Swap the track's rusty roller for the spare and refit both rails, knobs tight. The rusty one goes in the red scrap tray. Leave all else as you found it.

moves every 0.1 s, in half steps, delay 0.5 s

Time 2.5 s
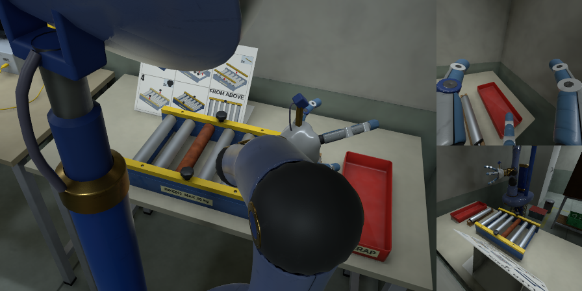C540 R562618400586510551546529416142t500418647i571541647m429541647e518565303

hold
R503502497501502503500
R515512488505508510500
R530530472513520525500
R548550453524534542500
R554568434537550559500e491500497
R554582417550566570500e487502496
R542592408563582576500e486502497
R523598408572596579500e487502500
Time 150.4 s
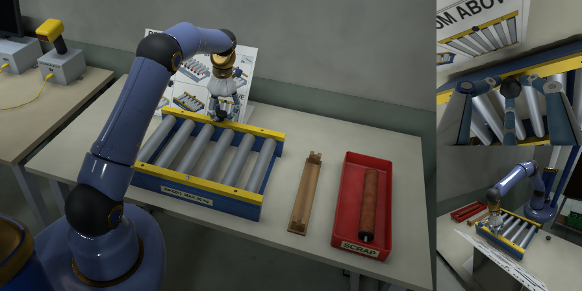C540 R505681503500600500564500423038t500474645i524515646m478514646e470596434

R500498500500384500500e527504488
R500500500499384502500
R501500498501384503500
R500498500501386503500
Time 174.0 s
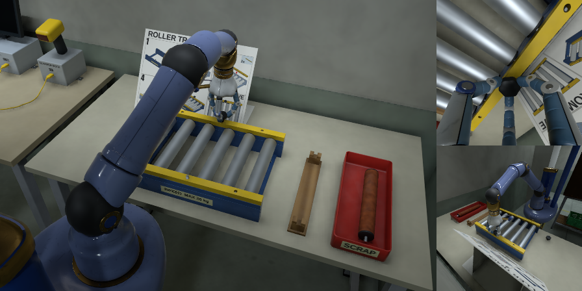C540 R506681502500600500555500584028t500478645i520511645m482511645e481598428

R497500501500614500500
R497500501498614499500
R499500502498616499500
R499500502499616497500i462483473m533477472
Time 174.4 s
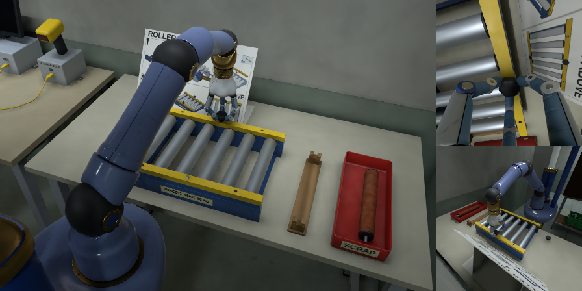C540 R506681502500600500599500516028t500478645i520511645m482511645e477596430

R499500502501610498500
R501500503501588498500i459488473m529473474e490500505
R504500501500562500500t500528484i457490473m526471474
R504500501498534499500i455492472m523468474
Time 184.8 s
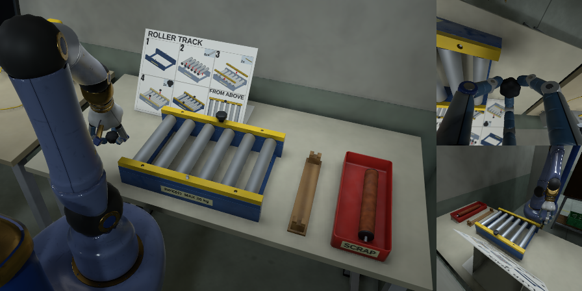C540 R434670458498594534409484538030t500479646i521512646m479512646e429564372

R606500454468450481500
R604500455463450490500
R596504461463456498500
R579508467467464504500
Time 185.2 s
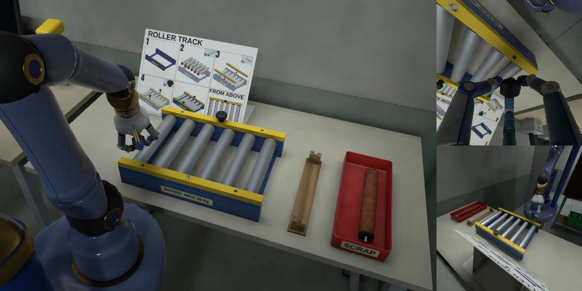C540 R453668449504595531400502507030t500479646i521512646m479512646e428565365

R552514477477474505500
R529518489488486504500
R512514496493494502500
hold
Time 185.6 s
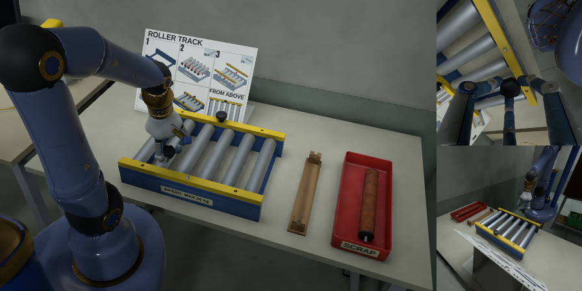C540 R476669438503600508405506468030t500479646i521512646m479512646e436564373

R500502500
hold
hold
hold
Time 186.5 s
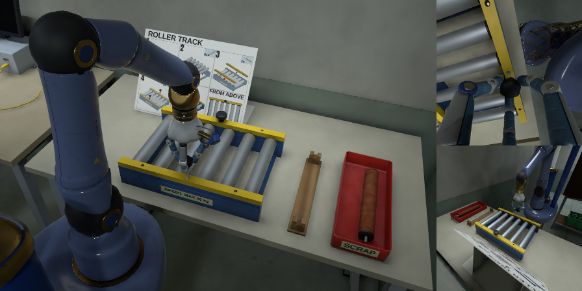C540 R481672436500600500409500458030t500479646i521512646m479512646e443564381

R498520499
R500510500
hold
hold
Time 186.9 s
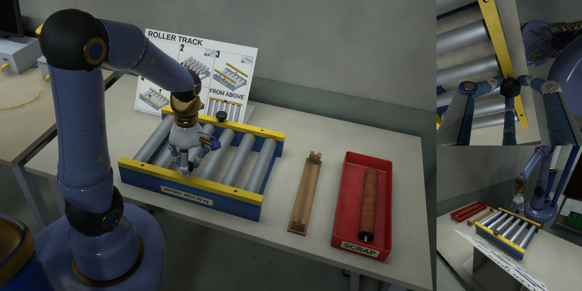C540 R482679436500600499409500459030t500479646i521512646m480512646e447565385

R501504498500546500500t500518491i477486487m522487487
R501504496501590498500t500528485i466480476m533480476
R499504496501610498500t500530482i463479472m536478472
R499504496500612500500i463479472
R499504497500612500500
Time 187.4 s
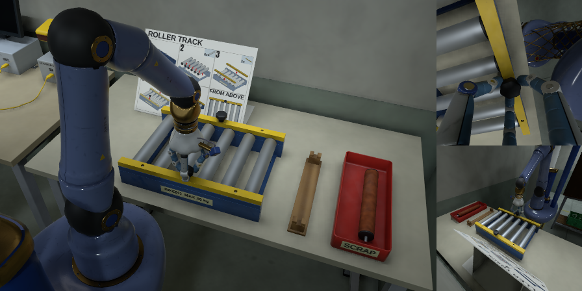C540 R482681436500600500409500459030t500479646i521512646m480513646e447565386

R497504497498612499500
R497504497498614499500i463480472
R497504497500614500500
R497504497500612500500
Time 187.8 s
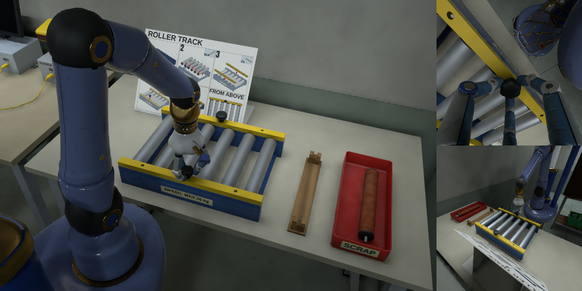C540 R482681436501600501402501517028t500480646i521511646m481513645e447565386

R496504499500614500500
R496504499500614500500
R496504501500612500500
R496504501500612500500
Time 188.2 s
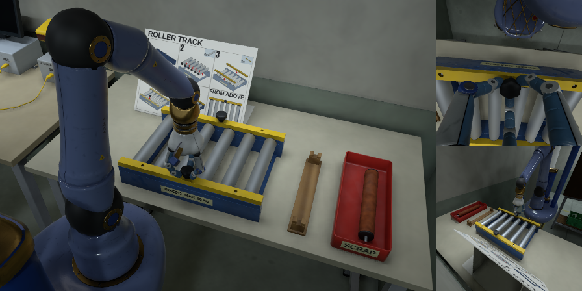C540 R482681435501600500444500583028t500480645i521511646m481513645e447565386

R497504501500614500500
R497504501498614499500
R497504503498612499500
R497504503500614500500
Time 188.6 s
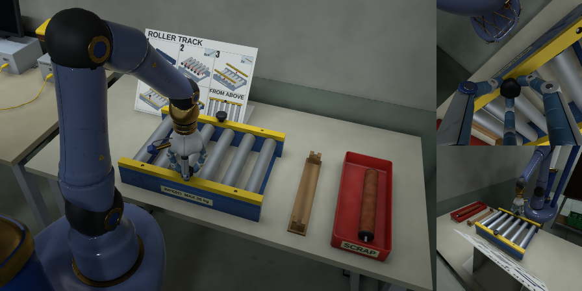C540 R481681435500600500530499595028t500480645i520511645m481513645e446565385

R499504504500614500500
R499504502500614500500
R499504502500612500500
R501504503501612498500
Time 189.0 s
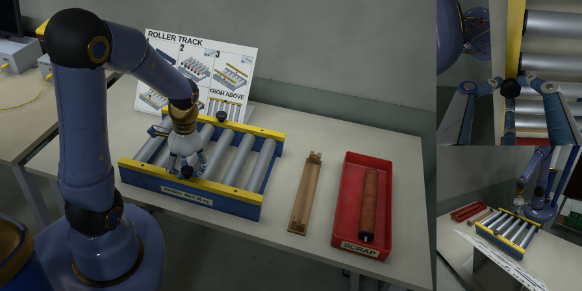C540 R481681435500600500590500544028t500480645i520511645m481513645e446565386

R501504503498614499500i462481473m535477472
R501504503498612499500
R501504503500614500500
R502504501501614498500
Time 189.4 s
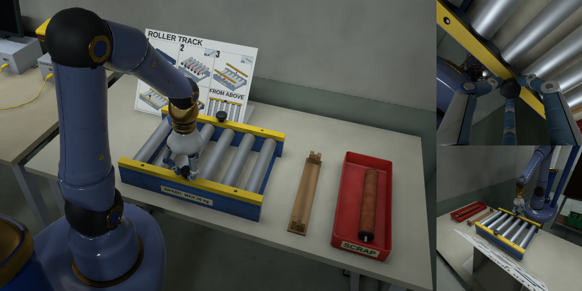C540 R481681436500600500594500466028t500480645i521511645m481513645e446565386

R502504501500608500500t500522488i470484481m528482481
R502504501498588499500t500508497i489494496m511493496
R502504501498560499500t500499500i500500501m500500501
R500504500500532500500t500499500i501501500m499500500
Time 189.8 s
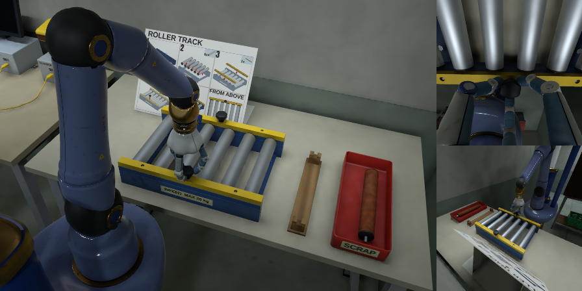C540 R481682436500600500540500408028t500480645i520512645m480512645e447565387

R500504500500506500500t500498500i501501500m499500500
R500504500500456500500t500498499i501501499m498500499
R500500500500412500500t500494500i503502500m496502500
R501498498502388501500t500493500i505502500m495503500
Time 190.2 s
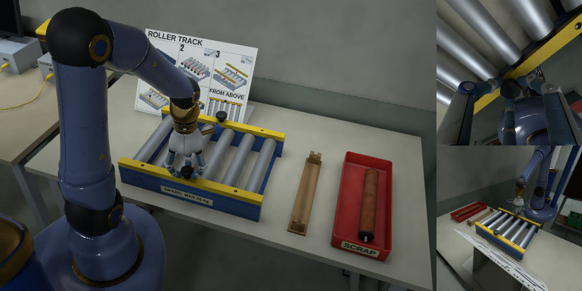C540 R481682436500600500483500401030t500480646i521512646m480513646e447565387

R501498498501384503500t500494501i504502500m495503500
R500500500499384502500i502501501m498500501
R500500500500384500500
R500498500500384500500
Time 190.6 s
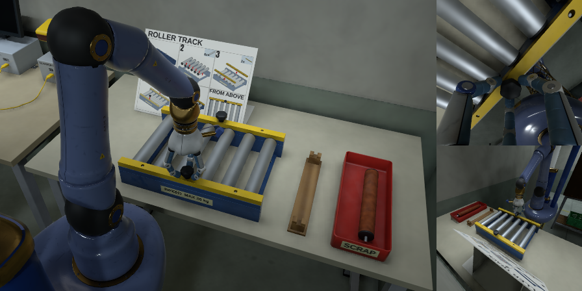C540 R481682436500600500506500400036t500476645i523514646m477514646e447565387

R500498500499386502500i499500500
R500500500499386502500
R500500500501386503500
R500498500502384501500
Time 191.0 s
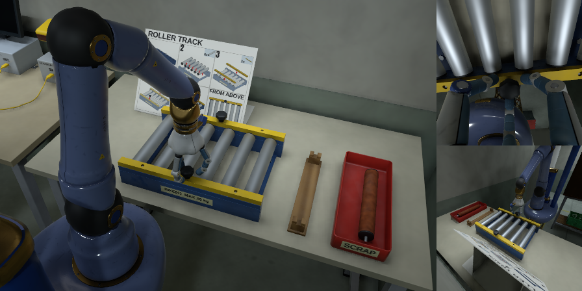C540 R481682436500600500571500430046t500470646i527515647m473516646e447565387

R500498500500384500500
R501500498499384502500
R501500498499384502500
R500500500499384502500
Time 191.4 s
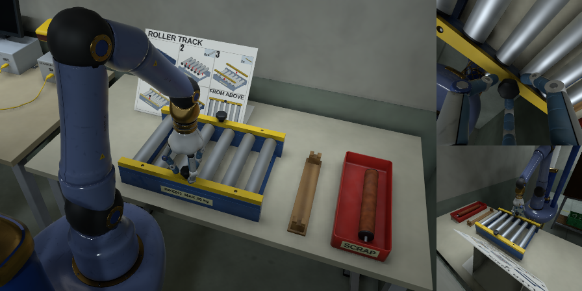C540 R481682436500600500599500515045t500470646i526516647m473515647e447565387

R498498499500384500500
R500498500500386500500
R500498500499384502500
R500500500499384502500
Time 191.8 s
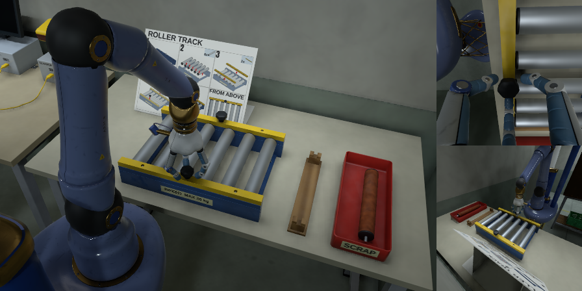C540 R481682436500600500555500584045t500470646i526516647m473515647e447565386

R500500500501384503500
R501498498502386501500
R500498500500384500500
R498500499500384500500
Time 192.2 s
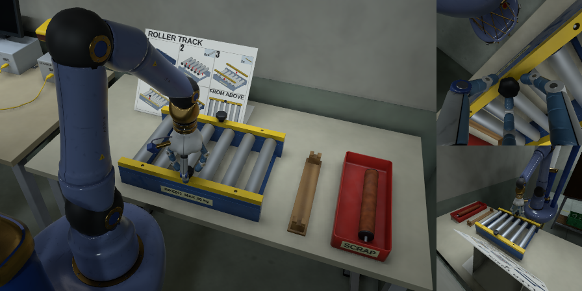C540 R481681436500600500474500597045t500470646i526516647m473515647e447565386

R500500500500384500500t500502501i497498500m503499500
R501498498500384500500t500504501i495497500m505498500
R500498500499390502500t500504500m505497500
R500500500499412502500t500506500i495497500m505497500
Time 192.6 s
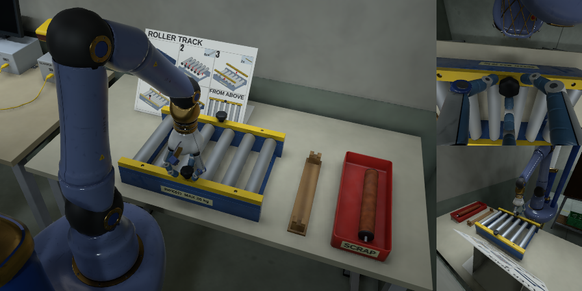C540 R481681436500600500411500546045t500470646i526516647m473515647e447565386

R500500500500440500500t500506500i495497500m505497500
R498500499500470500500t500505500i495497500m505497500
R498500499500490500500t500506497i492494496m509496496
R500500500t500519490i477486486m523488486
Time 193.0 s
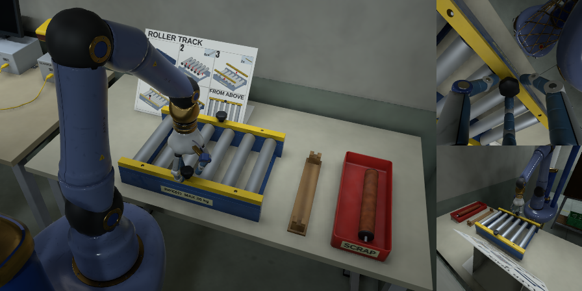C540 R481681436500600500403500475039t500472647i523514647m476514647e447565386

Rt500529483i465479473m535481474
R500500500500508500500t500532480i463478469m538480470
R500498500500546500500t500531481i463478470m537480471
R500498500501588498500t500530482
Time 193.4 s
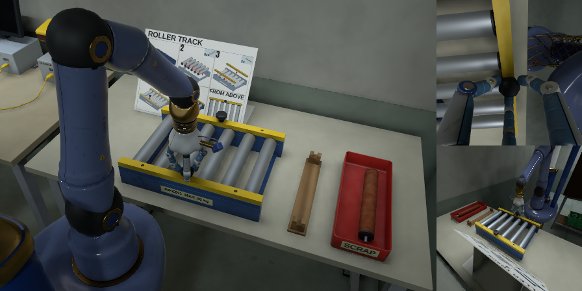C540 R481681436500600500419500441032t500476648i521513648m479511648e447565386

R500498500501612498500
R498498499500616500500
R500498500500616500500
R500498500501616498500
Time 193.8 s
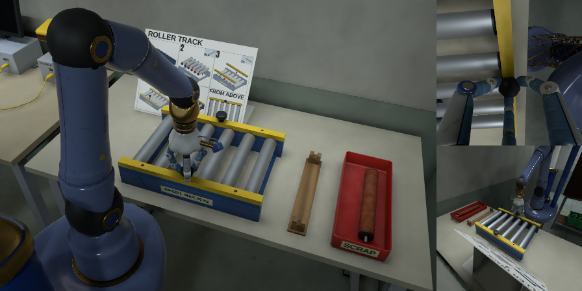C540 R481681436500600499416500445028t500478646i519512646m481510646e447565386

R498498499499616497500
R498498499500616500500
R498498499500616500500
R498498499500616500500
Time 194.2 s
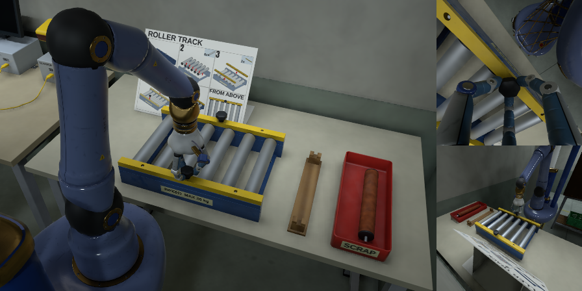C540 R481681436500600500402500521028t500478646i519512646m481510646e447565386

R498498499498616499500
R498498499498616499500
R498498499498616499500
R498498499501616498500
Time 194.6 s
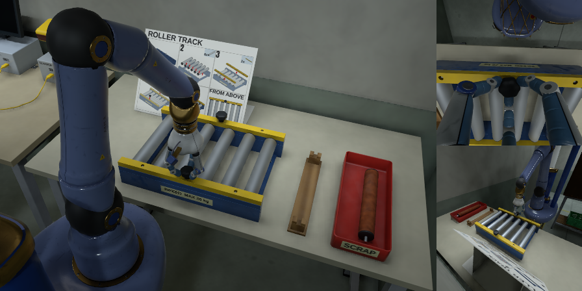C540 R481681436500600500450500586028t500478646i519512646m481510646e447565386

R498498499501616498500
R500498500498616499500i464477470m537481471
R499498502498616499500
R499498502500616500500
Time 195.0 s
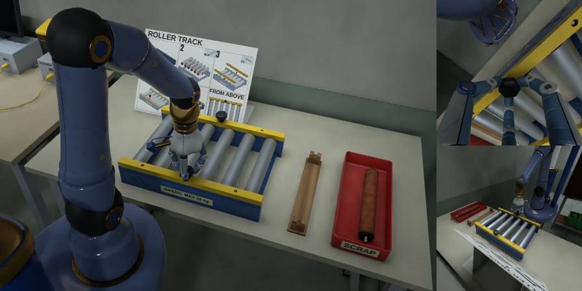C540 R481681436500600500530500595028t500478646i519512646m481510646e447565386

R500498500500616500500
R500498500500616500500
R500498500501616498500
R500498500501616498500
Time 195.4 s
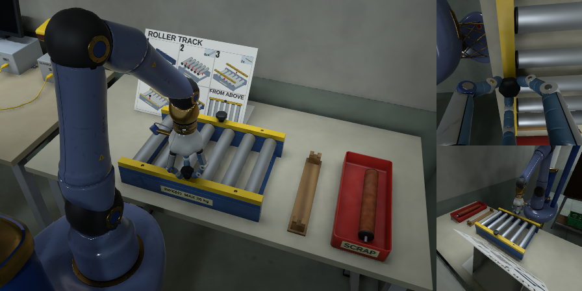C540 R481681436500600500591500541028t500478646i519512646m481511646e447565386

R500498500498616499500
R500498500498614499500
R500498500500616500500
R500498500501612498500t500523488i471481480m530485481
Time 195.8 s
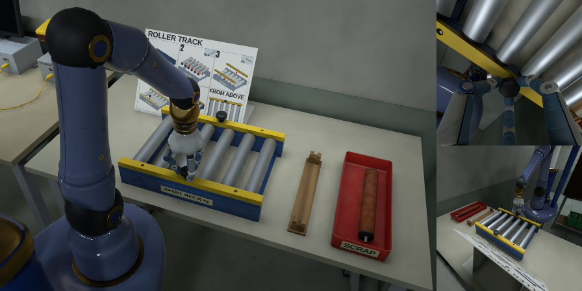C540 R481681436500600500592500460028t500478646i519512646m481511646e446565386

R500498500500590500500t500508497i489493495m511494495
R500498500500560500500t500499500i500500501m499500500
R500498500500530500500t500499500i500501500m499500500
R500498500500502500500t500499500i501501500m499501500
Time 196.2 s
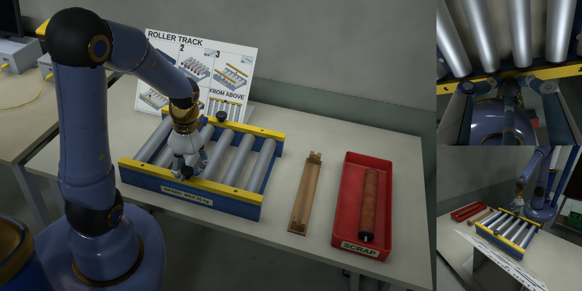C540 R481681436500600500522500403028t500478646i519512646m481511646e446565386

R500500500500456500500t500498499i501501499m499501499
R500500500500412500500t500495499i504503499m495503499
R500500500500388500500t500494500i505503499m494503500
R500500500499384502500t500496501m495503501
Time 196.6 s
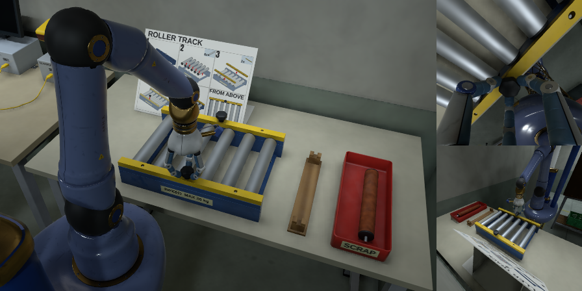C540 R481681436500600500476500403032t500476646i521512647m480512647e446565386

R500500500499384502500i502501501
R500500500501384503500
R501500498501384503500
R501498498500384500500i500499500
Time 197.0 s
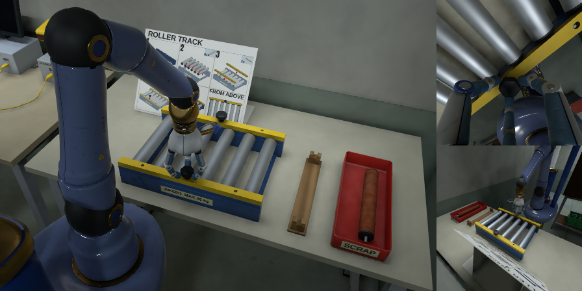C540 R481681436501600500526500403041t500471646i524515646m476514646e446565386

R500498500500384500500
R500500500499384502500
R502500501499384502500
R502500501499384502500
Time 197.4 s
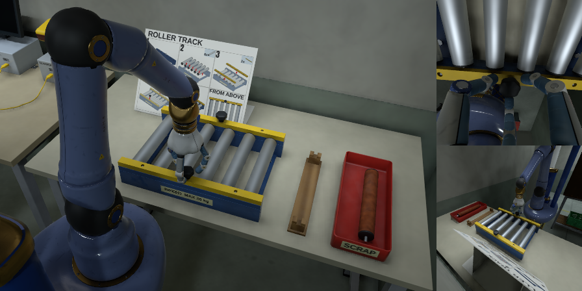C540 R481681436500600500589500455045t500470647i527516647m473516647e446565386

R500500500502384501500
R498500499502384501500
R500500500499386502500
R500500500499386502500
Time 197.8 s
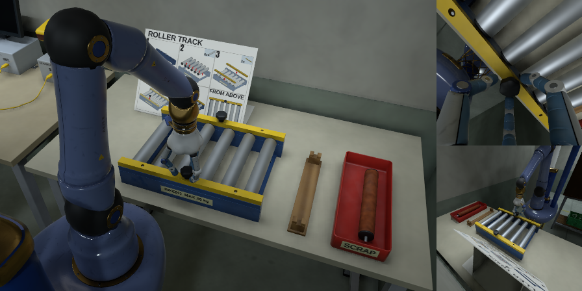C540 R481681436500600500593500536045t500470647i527515647m473516647e447565386

R500500500500384500500
R500498500500384500500
R500498500500384500500
R500500500499384502500
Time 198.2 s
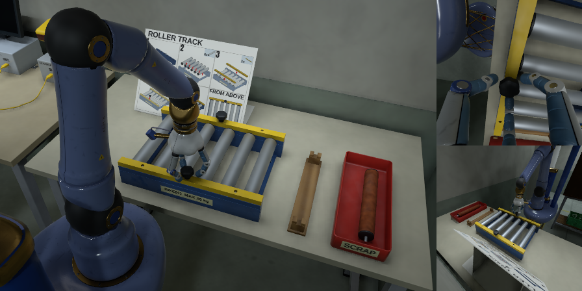C540 R481681436500600501545500589045t500470647i527515647m473516647e447565386

R500500500499384502500
R500500500500384500500
R500500500502384501500
R500500500502386501500t500503500i497499500m503498500
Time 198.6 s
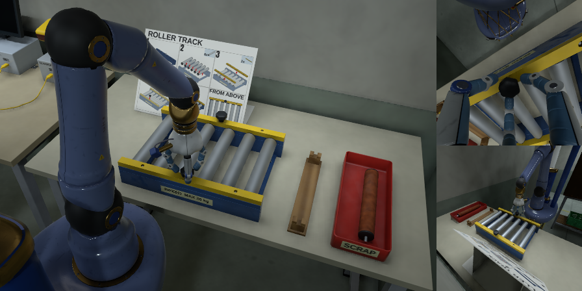C540 R481681436500600500465500593045t500470647i527515647m473516647e447565386

R500500500500386500500t500505500i495497500m505497500
R500500500500388500500t500505500
R500498500499412502500t500505500i495497500m505497500
R500498500500440500500t500505500i495497500m505497500
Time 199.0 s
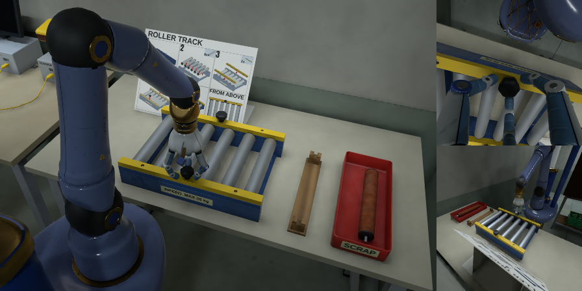C540 R481681436500600500407500536045t500470647i527515647m473516647e447565386

R500500500500470500500t500502500i495497500m505497500
R500500500500488500500t500506498i492495497m508496497
Rt500518491i478487487m522488487
Rt500529484i466480474m535481474
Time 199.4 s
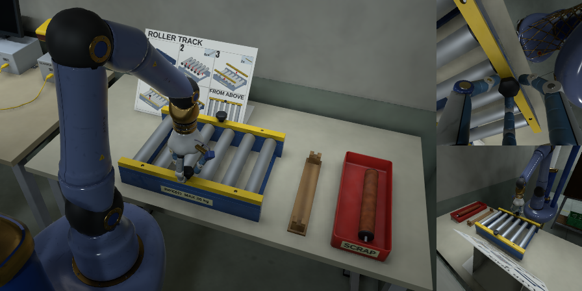C540 R481681436500600500409500458036t500474647i522513647m478513647e447565386

R500500500500508500500t500525487i470482479m530483479
R500500500500546500500t500522489i473483482m528485482
R500500500500590500500
R500500500501612498500t500524488i471482480m529483481
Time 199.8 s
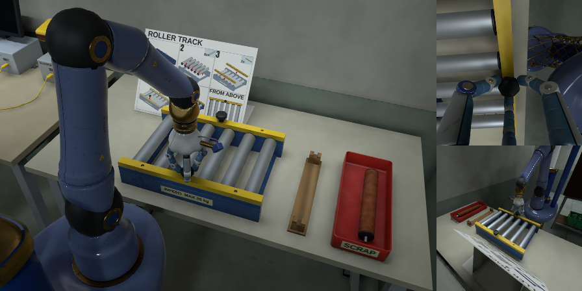C540 R481681436500600500419500441030t500476647i520512647m480511647e447565386

R500500500499616497500t500527485i468480476m532481476
R500500500500614500500t500529483i465479472m535479473
R500500500500616500500t500531482i463478470m536479471
R500498500500618500500
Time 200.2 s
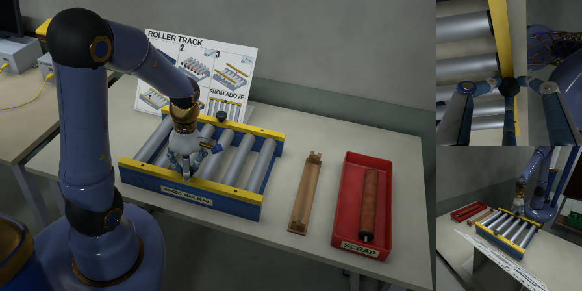C540 R481681436500600500409500460029t500477646i519511646m481511646e447565386

R500498500500618500500
R498498499500614500500
R498498499498614499500
R500498500498616499500
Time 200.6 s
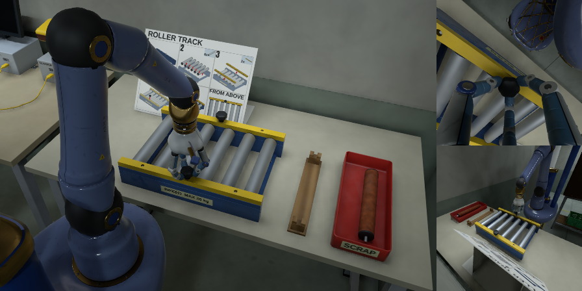C540 R481681436500600500413500549028t500478646i519511646m481511646e447565386

R498498499501616498500
R498498499501618498500
R498500499500618500500
R500500500500616500500
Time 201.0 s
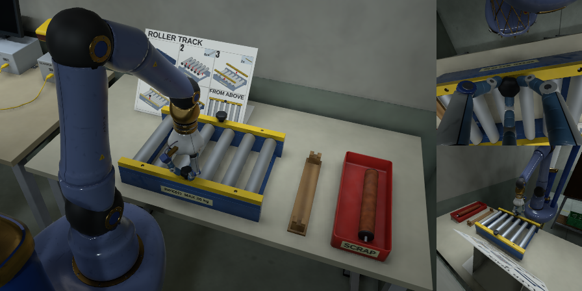C540 R481681436500600500468500595028t500478646i519511646m481511646e447565386

R498498499498614499500
R498498499498614499500
R500498500500616500500
R498498499501616498500
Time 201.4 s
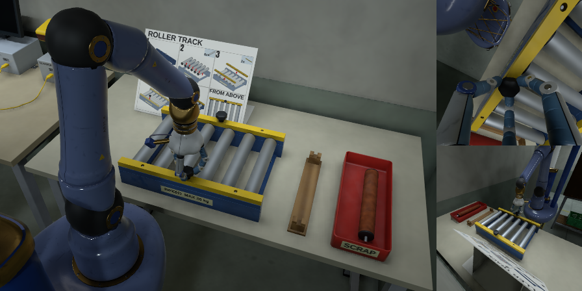C540 R481681436500600500550500587028t500478646i519511646m481511646e447565386

R500498500499616497500
R500498500498616499500
R500498500500616500500
R500498500500616500500
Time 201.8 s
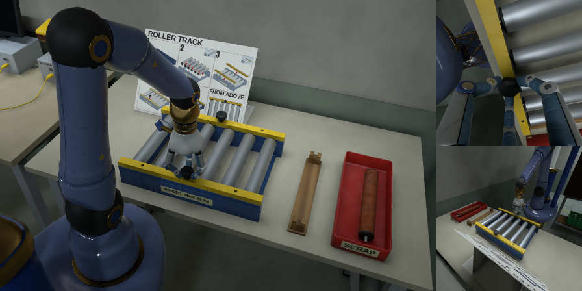C540 R481682436500600500598500522028t500478646i519512646m481511646e447565386

R500498500498614499500
R500500500498616499500m535477471
R500500500499612497500t500524488i471482480m528482481
R500498500501588498500t500508497i489493495m511493495
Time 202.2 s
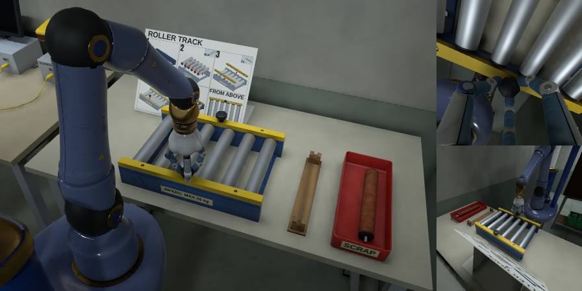C540 R481682436500600500575500434028t500478646i519511646m481511646e446565386

R500498500500560500500t500499500i501500500m500501500
R500500500500532500500t500499500m499501500
R500500500500504500500t500499500i501501500m499501500
R500500500500454500500t500498500i501501500m498500500
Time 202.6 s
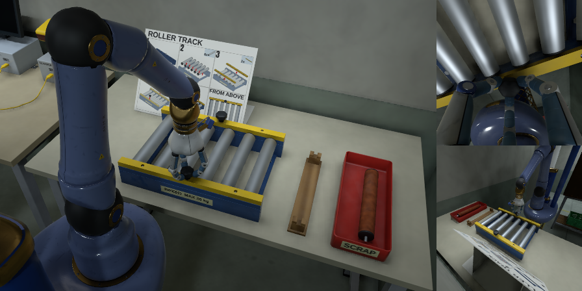C540 R481682436500600500512500401028t500478646i519511646m481511646e446565387

R500500500499410502500t500494500i505503500m495502500
R500500500499388502500t500493500i505503500m494503500
R500500500500386500500t500496500m496502500
R500500500500386500500i502501500
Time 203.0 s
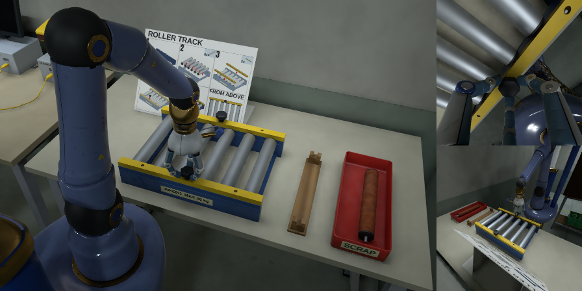C540 R481681436500600500476500403033t500475646i522512647m480513647e446565386

R500500500499384502500
R500500500501384503500
R500498500501384503500
R500498500500384500500
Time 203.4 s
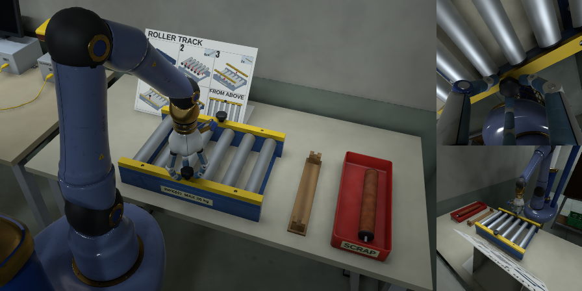C540 R481682436500600500536500407043t500469646i526515647m475515647e446565386

R500500500500384500500
R500500500499384502500
R500500500499384502500
R500500500501384503500
